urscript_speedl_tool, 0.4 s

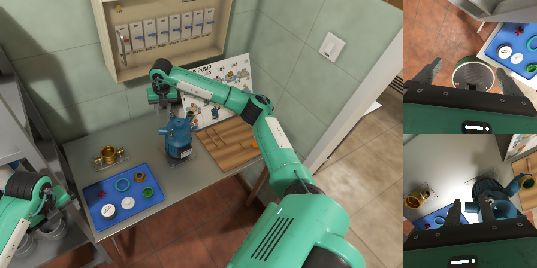R -89 785 750, 0 100 0, 97 0 25, 36. L -352 791 285, 0 100 0, 63 0 78, 110. Base. Camera 996, 7 77 63, 100 -9 0

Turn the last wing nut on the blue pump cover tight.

speedl(in_tool([-0.010, 0.077, 0.002, 0.02, 0.00, -0.02]), a=5) # right
rq_move(172) # right
speedl(in_tool([0.000, 0.000, 0.000, 0.00, 0.00, 0.00]), a=5) # left
rq_move(0) # left
set_base([0.000, 0.000, 0.000])
